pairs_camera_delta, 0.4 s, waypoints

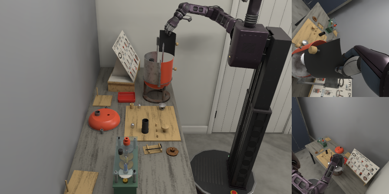R 158 -432 1718, -43 72 54, -37 41 -83, 0, tips 12 35 104, 19 45 105, 3 44 105, -11 43 102, -23 42 91. Base. Camera 983, 3 -85 -52

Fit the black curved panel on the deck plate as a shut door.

position x=+2 y=+8 z=+4 thumb thumb_x=+8 thumb_y=+32 thumb_z=-18 index index_x=-3 index_y=-21 index_z=-12 middle middle_x=+1 middle_y=-8 middle_z=-5 ring ring_x=+1 ring_y=-4 ring_z=-2 little little_x=+1 little_y=-1 little_z=+0 | base forward=+0 left=+0 turn_left=+0.0
